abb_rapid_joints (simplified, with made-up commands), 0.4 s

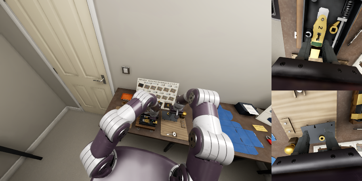R joints 3 38 27 82 0 32 -5, 496 -213 1021, 1 0 -100, -2 100 0, 42. L joints -31 46 31 74 -1 30 -57, 438 -38 964, 0 1 -100, 100 2 0, 34. Torso joints 870. Base. Camera 23 16 1749, 69 16 -70, 22 -98 0
T_ROB_R: MoveAbsJ [3.2,38.0,27.0,82.1,0.3,32.4,-4.8], v10, fine, tool0;
T_ROB_R: g_MoveTo 42.2;
T_ROB_L: MoveAbsJ [-31.3,45.7,31.2,73.5,-1.3,29.9,-56.7], v10, fine, tool0;
T_ROB_L: g_MoveTo 33.9;
Set_torso [870.0];
Set_base [0.0,0.0,0.0];

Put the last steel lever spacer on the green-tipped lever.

T_ROB_R: MoveAbsJ [3.2,37.9,27.0,82.2,0.3,32.4,-4.7], v10, fine, tool0;
T_ROB_L: MoveAbsJ [-29.8,40.0,32.0,78.0,-0.9,30.1,-58.5], v80, fine, tool0;
